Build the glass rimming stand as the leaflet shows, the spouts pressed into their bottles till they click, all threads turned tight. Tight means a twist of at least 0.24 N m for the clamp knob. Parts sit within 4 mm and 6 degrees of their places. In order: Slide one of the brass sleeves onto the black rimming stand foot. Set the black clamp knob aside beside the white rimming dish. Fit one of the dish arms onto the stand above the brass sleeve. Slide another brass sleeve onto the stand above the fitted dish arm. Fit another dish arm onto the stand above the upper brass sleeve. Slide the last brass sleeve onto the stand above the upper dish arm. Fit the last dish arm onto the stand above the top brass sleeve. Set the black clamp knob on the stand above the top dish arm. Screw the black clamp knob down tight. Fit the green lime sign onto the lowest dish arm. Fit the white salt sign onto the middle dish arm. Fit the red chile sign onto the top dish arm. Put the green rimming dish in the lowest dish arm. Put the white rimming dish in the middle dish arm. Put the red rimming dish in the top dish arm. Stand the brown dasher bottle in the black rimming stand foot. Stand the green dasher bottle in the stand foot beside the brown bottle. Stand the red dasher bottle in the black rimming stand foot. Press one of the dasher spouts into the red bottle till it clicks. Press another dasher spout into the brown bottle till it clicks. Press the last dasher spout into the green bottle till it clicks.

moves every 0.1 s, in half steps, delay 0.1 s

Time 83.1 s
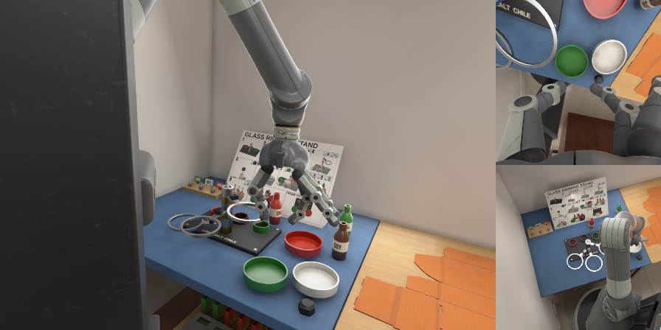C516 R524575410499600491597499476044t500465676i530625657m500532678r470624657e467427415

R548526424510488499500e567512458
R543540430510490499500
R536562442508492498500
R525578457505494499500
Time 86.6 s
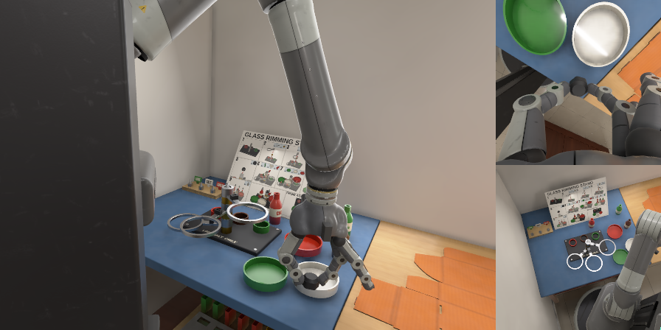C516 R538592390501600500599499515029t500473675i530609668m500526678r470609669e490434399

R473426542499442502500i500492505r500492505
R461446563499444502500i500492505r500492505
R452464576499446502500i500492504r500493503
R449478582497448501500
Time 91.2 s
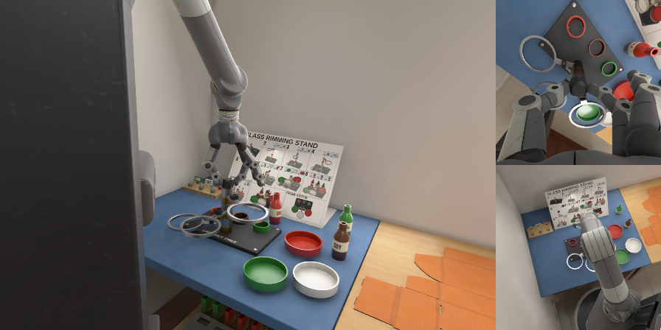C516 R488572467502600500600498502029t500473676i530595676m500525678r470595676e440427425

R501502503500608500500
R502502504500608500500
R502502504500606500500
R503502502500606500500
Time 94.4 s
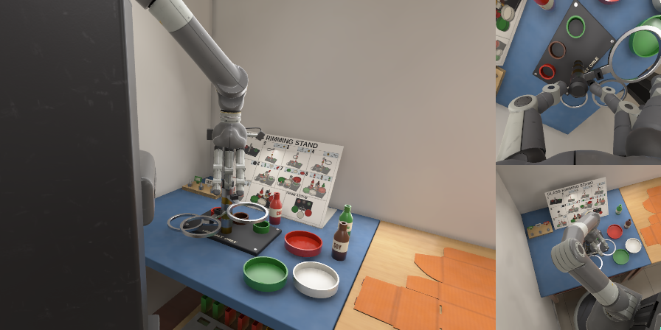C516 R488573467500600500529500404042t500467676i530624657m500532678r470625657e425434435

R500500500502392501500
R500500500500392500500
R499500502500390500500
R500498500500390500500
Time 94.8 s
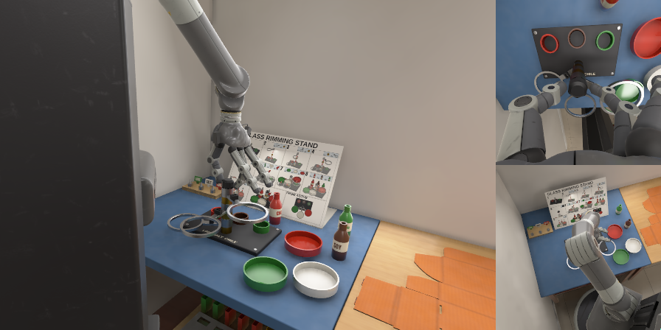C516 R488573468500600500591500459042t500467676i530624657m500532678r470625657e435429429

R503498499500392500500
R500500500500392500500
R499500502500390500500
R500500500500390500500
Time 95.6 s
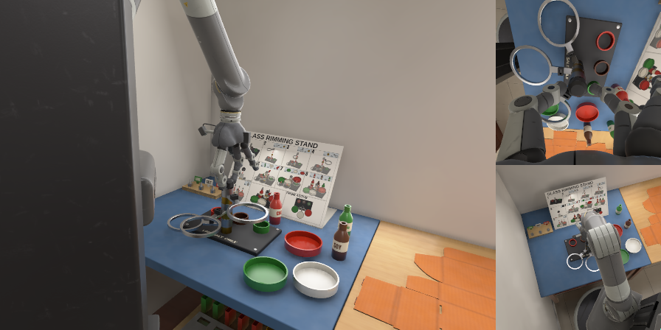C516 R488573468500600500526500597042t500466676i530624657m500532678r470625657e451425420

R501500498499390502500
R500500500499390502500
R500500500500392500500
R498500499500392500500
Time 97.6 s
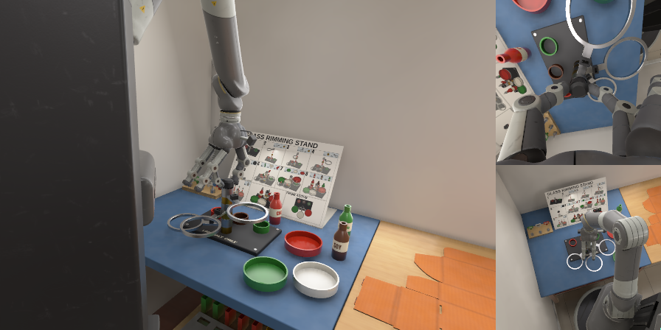C516 R488573468500600500420500439030t500473675i530621660m500526678r470620661e469426410

R500500500502584501500t500512496i500492506r500492506
R499500502500602500500i500492506r500492506
R499500502499610502500i500492506r500492505
R501500503499610502500i500492505r500492505
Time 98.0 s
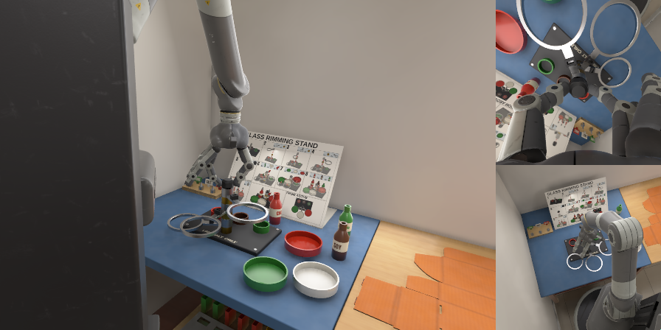C516 R488573468500600500400500510030t500473675i530612667m500525678r470610668e463425413

R501500503500610500500i500492505r500492505
R501500503500610500500i500493504r500492505
R501500503500610500500i500492504r500492504
R501500503500610500500
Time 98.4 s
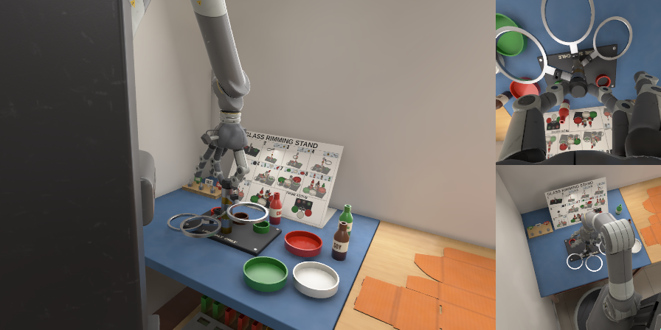C516 R488573468500600500443500582030t500473675i530603673m500525678r470600674e457425417

R502500501500610500500i500494503r500496502
R502500501500610500500t500513496i500495502r500496501
R502500501500610500500
R502500501500610500500
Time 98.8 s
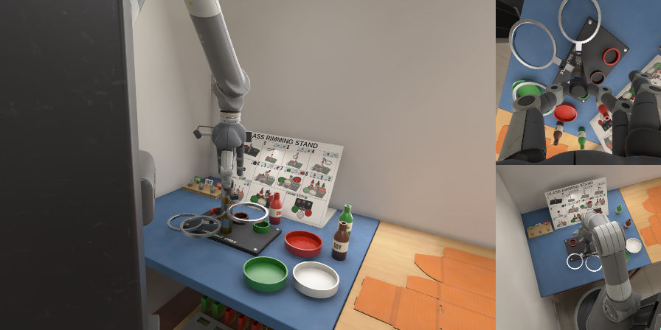C516 R488573468500600500525500597030t500472675i530595676m500525678r470594676e451425421

R502500501500610500500
R502500501500610500500
R502500501500610500500
R502500501500608500500
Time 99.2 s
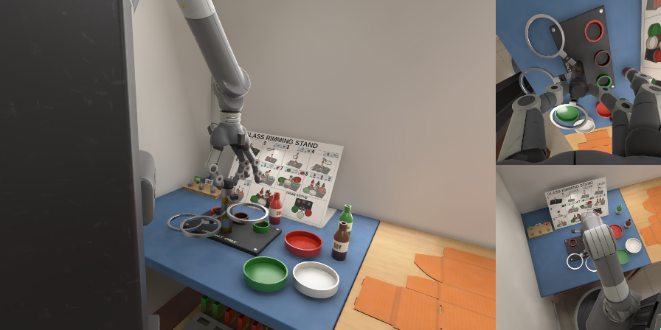C516 R488573468500600500590500544030t500472675i530595676m500525678r470594676e444427425

R503500499500610500500
R501500498500610500500
R500500500500610500500
R500500500500610500500
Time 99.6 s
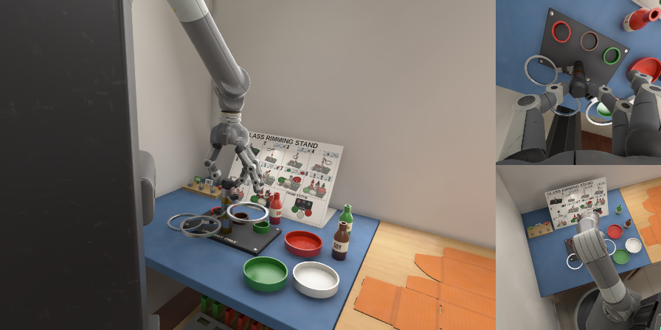C516 R488573468500600500592501461030t500472675i530595676m500525678r470594676e436429430

R500500500498610499500e449524531
R500500500498610499500
R500500500500610500500
R500500500500610500500
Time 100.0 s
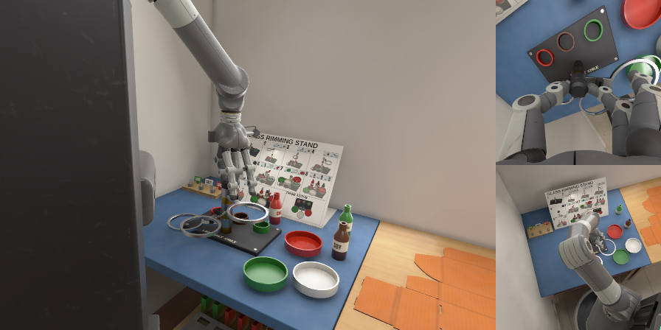C516 R488573468500600500530500405030t500472675i530595676m500525678r470594676e425435436

R500500500500610500500
R500500500500608500500
R500500500500608500500
R500500500500610500500
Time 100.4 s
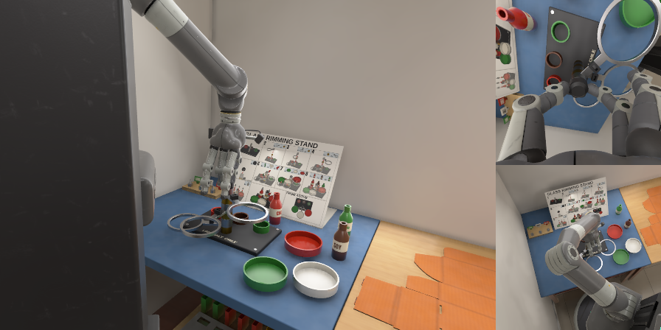C516 R488573468500600501447500415030t500473675i530595676m500525678r470594676e413444443

R500500500500610500500
R500500500499606502500
R499500502499590502500
R499500502500570500500t500510497m500485496
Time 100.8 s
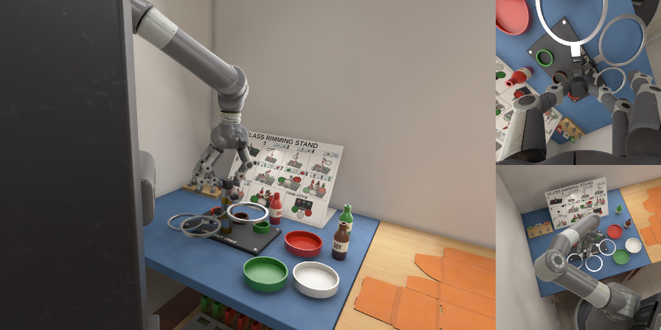C516 R488573468500600500402500478030t500473675i530595676m500525678r470594676e404456449

R500500500500538500500t500503499m500495499
R500498500t500499500m500501500
R502498501500500500500t500498500m500502500
Rt500497500m500503500
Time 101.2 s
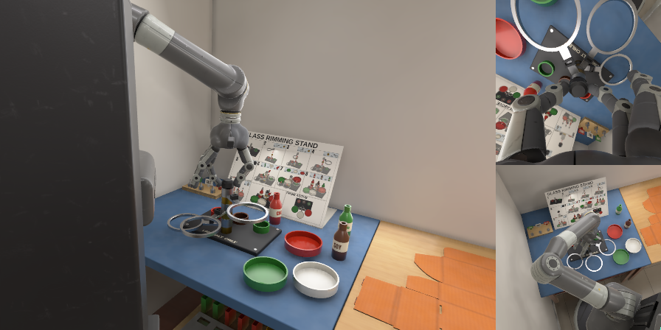C516 R488573468500600501400500496034t500471676i530595676m500528678r470594676e402459450

Rt500496500m500503500
Ri500504498r500504498
Ri500515492r500516492
R498500499500488500500i500517491m500501500r500518490
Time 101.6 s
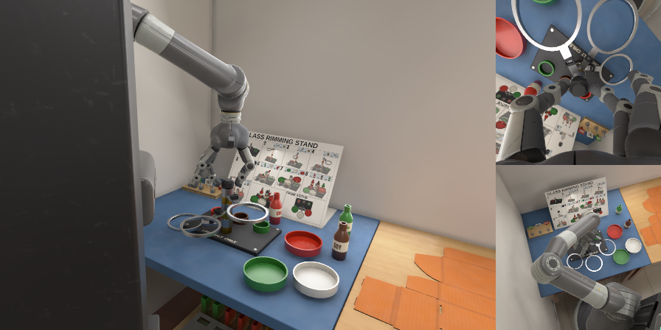C516 R488573468500600501400500495040t500467676i530600674m500530678r470599674e402459450

R498500499500462500500t500499500i500516490r500521487
R500500500500434500500i500514490r500516489
R500500500500410500500i500512491r500511492e538448476
R501500498500398500500i500509493r500506495
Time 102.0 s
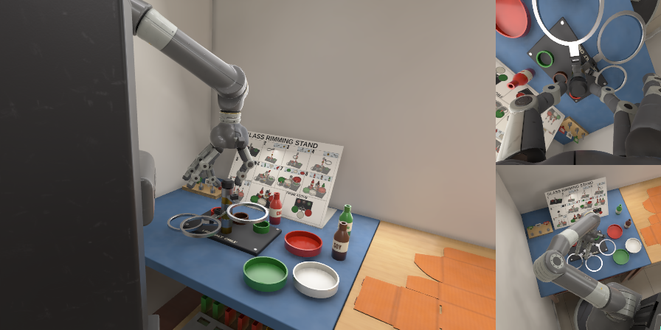C516 R488573468500600500413500450041t500467676i530620661m500531678r470622660e407451447

R501500498500394500500
R500498500500394500500i500502498
R500498500501394498500
R500500500501394498500
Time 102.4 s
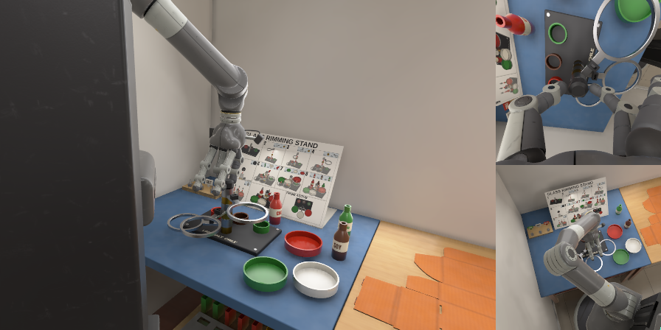C516 R488573468500600500479500402041t500467676i530624657m500531678r470624657e418440440

R500500500500394500500
R500498500500394500500
R500498500500396500500
R500500500500396500500
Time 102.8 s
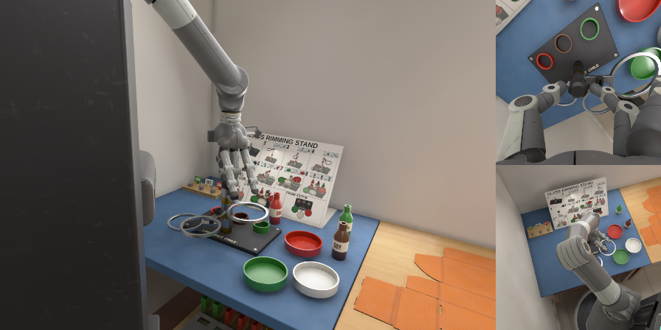C516 R488573468500600500558500419041t500467676i530624657m500531678r470624657e428433434

R500500500500394500500
R500498500500394500500
R500498500500396500500
R500500500500396500500
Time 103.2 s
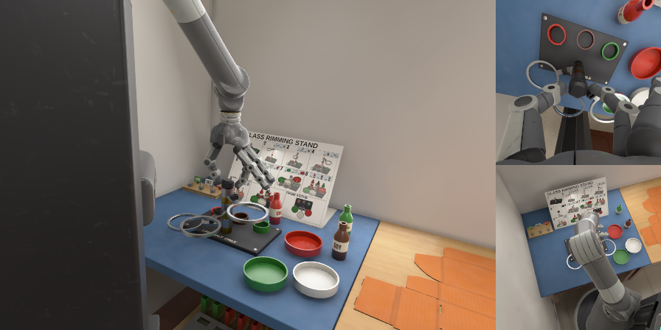C516 R488573468500600500599500488041t500467676i530624657m500531678r470624657e437428428

R500500500500394500500
R500500500500394500500
R500500500500394500500
R500500500500394500500
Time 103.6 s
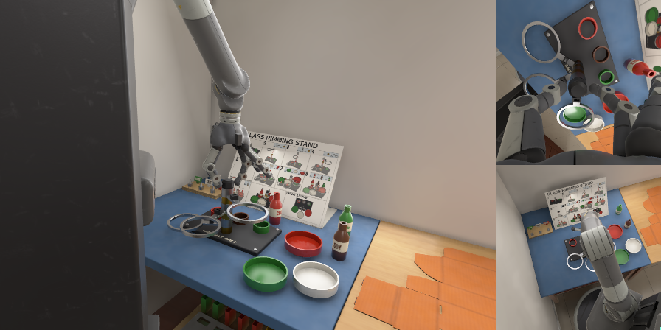C516 R488573468501600500575499566041t500467676i530624657m500531678r470624657e445426424

R500500500499396502500
R500498500499396502500
R500498500500396500500
R500500500500394500500
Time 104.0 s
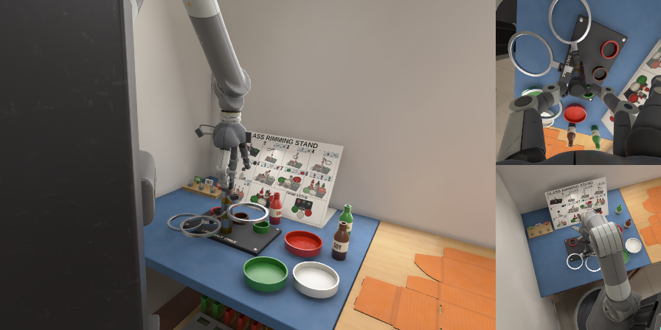C516 R488573468500600500503500600041t500467676i530624657m500531678r470624657e452425420

R500500500500394500500
R500500500500394500500
R499500497500394500500
R498500499500396500500
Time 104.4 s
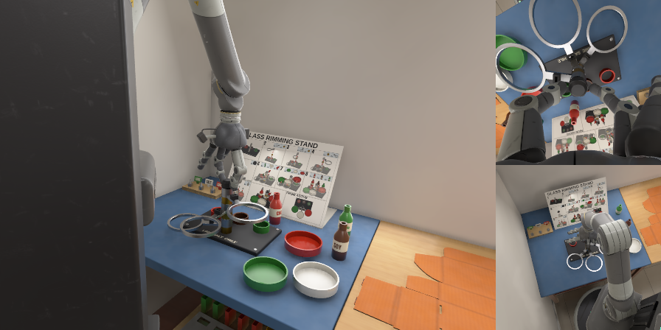C516 R488573468500600500427500569041t500467676i530624657m500531678r470624657e458425416

R500500500500396500500
R500500500500394500500
R500500500500394500500
R500500500500394500500
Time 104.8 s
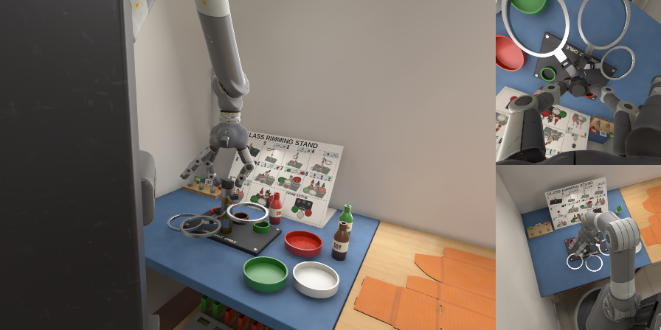C516 R488573468500600500400500493041t500467676i530624657m500531678r470624657e464425413

R500500500500394500500
R500500500500404500500
R501500498500420500500
R500500500500446500500t500505500m500494500e524506486
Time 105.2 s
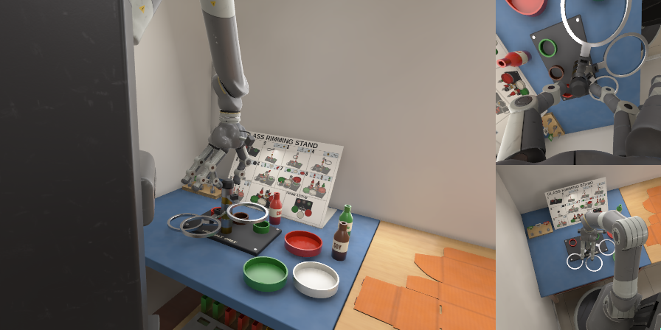C516 R488573468500600500431500427041t500467676i530624657m500531678r470624657e470426409

R500502500500476500500
Rm500494499
Rt500505500m500499499
Rt500501500
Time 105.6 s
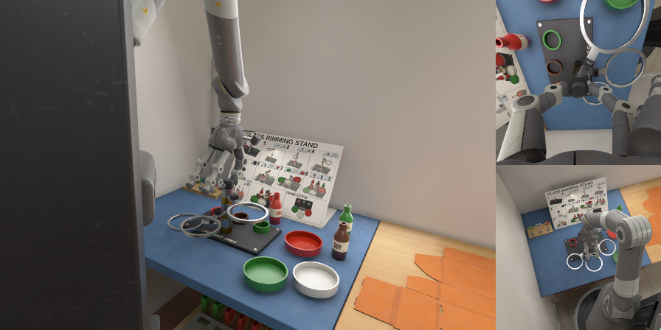C516 R488573468500600500440500420033t500471676i530624657m500527678r470624657e472426408

Rt500504499i500499501m500491498r500499501
Rt500508497i500493506m500483495r500493506
R500500500500512500500t500513495m500477492
R500500500500538500500i500492506r500492506
R500500500500566500500i500492506r500492506
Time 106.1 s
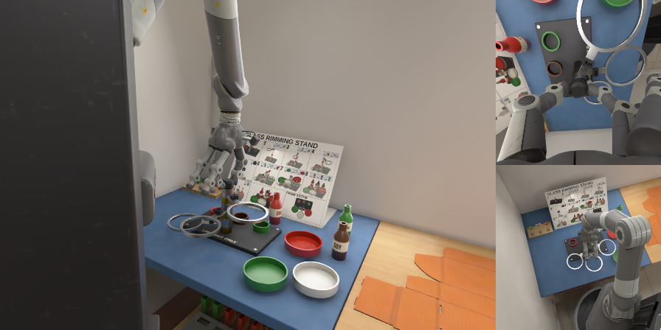C516 R488573468500600500429500429029t500473675i530618663m500525678r470618663e471426409

R500500500500590500500t500512496i500492506r500492506
R499498502500604500500i500492505m500479493r500492505
R499498502500606500500i500492505r500492505
R499500502500606500500i500492505r500492505
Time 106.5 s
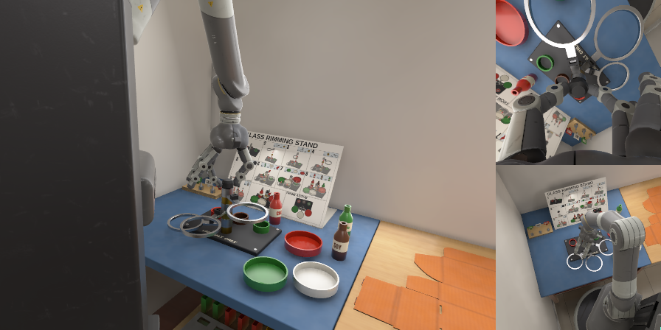C516 R488573468500600500400500498029t500473675i530608669m500525678r470608670e465425412

R501500503500606500500i500492505r500492505
R501500503500606500500i500492504r500492504
R501500503500606500500
R502500501500606500500i500496502r500496502
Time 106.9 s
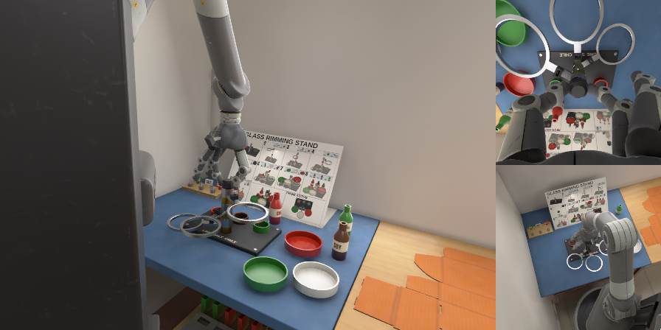C516 R488573468500600500431500572029t500472675i530598675m500525678r470598675e460425416

R502500501500606500500i500496502r500496501
R502500501500606500500
R502500501500606500500
R502500501500606500500
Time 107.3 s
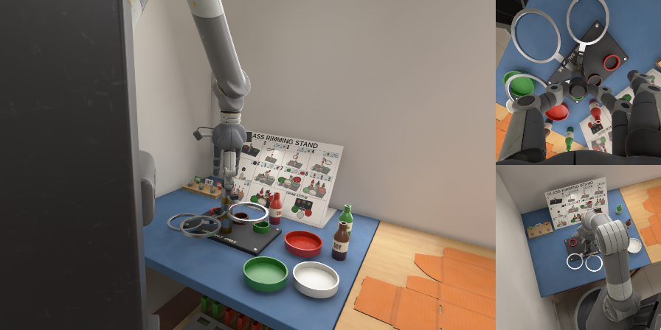C516 R488574468499600500507500600029t500472675i530595676m500524678r470594676e454425419

R502500501500606500500
R502500501500606500500
R502500501500606500500
R500500500498606499500
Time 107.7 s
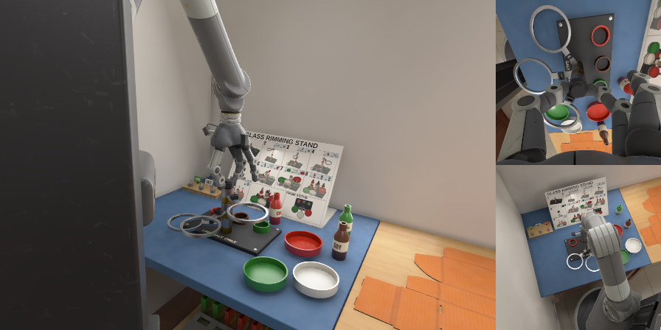C516 R488574468500600501579500562029t500472675i530595677m500524678r470594676e447426423

R500500500500606500500
R500500500500606500500
R501500498500604500500
R500500500500606500500
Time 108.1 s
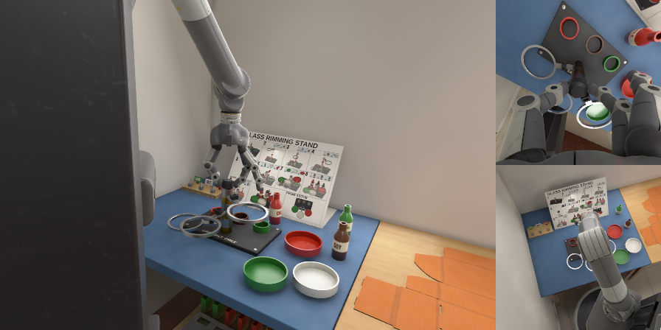C516 R488574468500600500599500484029t500472675i530595677m500524678r470594676e439428428

R500500500500606500500
R500500500500606500500
R500500500500606500500
R500500500500606500500
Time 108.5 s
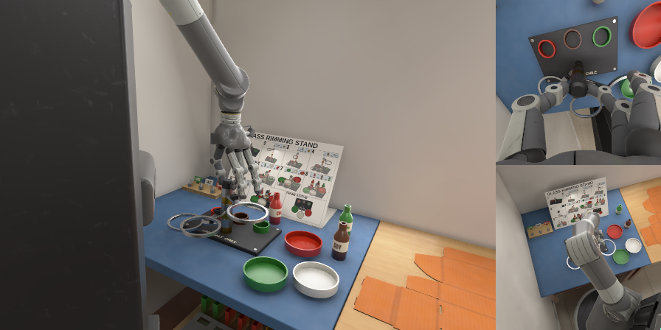C516 R488574468500600500554500416029t500472675i530595677m500524678r470594676e430432433

R500500500500606500500
R500500500499606502500
R499500502499606502500e458532528
R499500502500606500500
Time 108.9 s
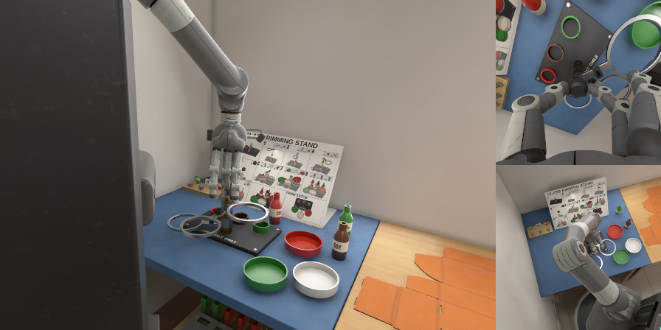C516 R488574467499600500475500403029t500472675i530595677m500525678r470594676e420438439

R500500500500606500500
R499500502500606500500
R499500502498606499500
R499500502500598500500
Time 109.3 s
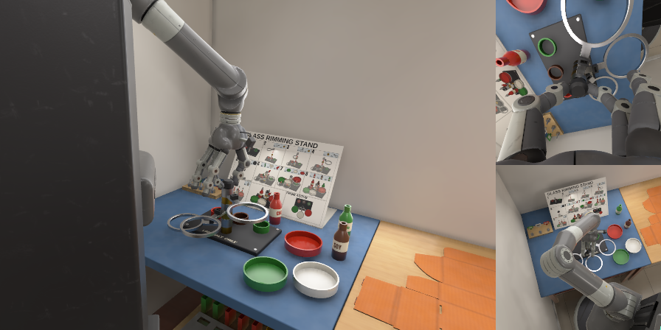C516 R488574467500600500411500454029t500472675i530595677m500525678r470594676e409449446

R500500500500580500500
R502500501500554500500t500507498m500489497e473540519
R502498501500524500500t500501500m500499500e479532516
Rt500498500m500501500
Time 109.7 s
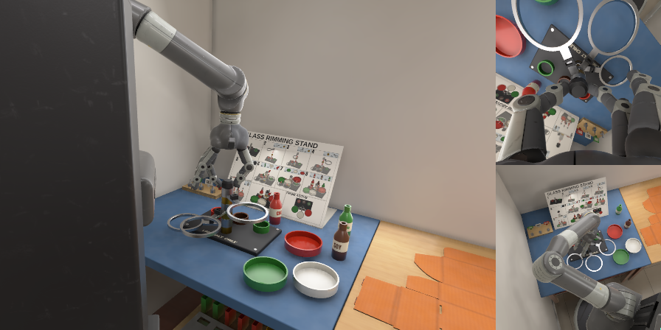C516 R488573468500600500400500496031t500472675i530595677m500526678r470594676e403458450

Rt500497500m500502500
R500500500t500496500m500503500
Rt500496500
Rt500498500i500504498m500504499r500504498
Rt500499500i500516492m500503499r500516492
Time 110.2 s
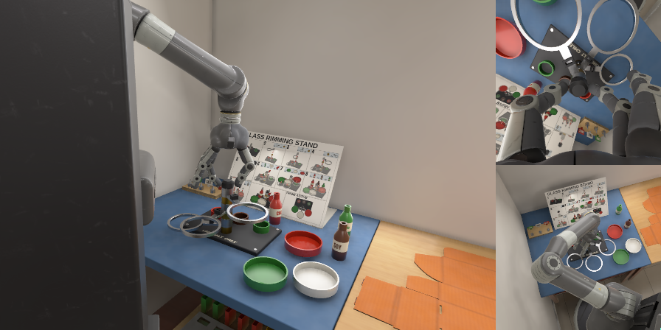C516 R488573468500600501400500495039t500468676i530595677m500529679r470594676e402458450

R498500499500478500500t500499500i500517491r500520489
R498500499500450500500i500516490r500516490
R501500498500424500500i500510492r500515489
R501500498500404500500i500510492r500510493
